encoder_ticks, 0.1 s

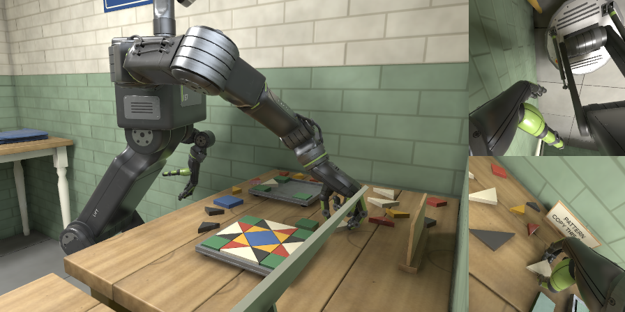R joints 90 41 -118 103 41 -60 96, 530 -198 839, 0 0 -100, 98 -20 0, 31, tips 15 23 124, 24 68 125, 6 69 125, -10 41 62, -21 39 57. L joints -60 3 -2 141 0 -108 26, -62 193 755, -86 -22 -46, -38 -32 87, 96, tips 15 12 123, 21 -106 124, 4 -106 125, -13 -107 122, -28 -104 102. Torso joints 423. Base. Camera 478 -936 1135, -25 95 -21, 97 26 0
3073,2513,701,3217,2513,1371,3141,31,15,23,124,24,68,125,6,69,125,-10,41,62,-21,39,57,1363,2080,2023,3650,2048,823,2344,96,15,12,123,21,-106,124,4,-106,125,-13,-107,122,-28,-104,102,423,0,0,2048

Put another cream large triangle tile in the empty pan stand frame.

3091,2521,707,3233,2530,1362,3126,15,16,31,123,24,65,124,6,64,124,-10,41,59,-21,39,55,1363,2080,2023,3650,2048,823,2344,96,15,12,123,21,-106,124,4,-106,125,-13,-107,122,-28,-104,102,423,0,0,2048
